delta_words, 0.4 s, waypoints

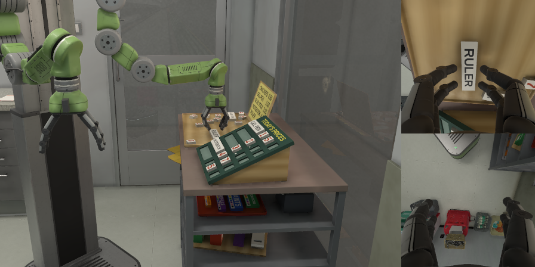R -335 355 949, 0 100 0, 99 0 16, 126, tips 18 -74 147, 18 74 147, -18 74 147, -18 -74 147. L 67 510 1614, -1 100 -1, 99 1 13, 42, tips 18 29 146, 18 -29 146, -18 -28 146, -18 29 147. Base. Camera 565, 0 32 95, 100 -1 0

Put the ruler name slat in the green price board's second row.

R right 0r500500500 L right 1 down 23 away 3 ccw 1 close 1t500501500i500499500m500500500r500500500 B500500500
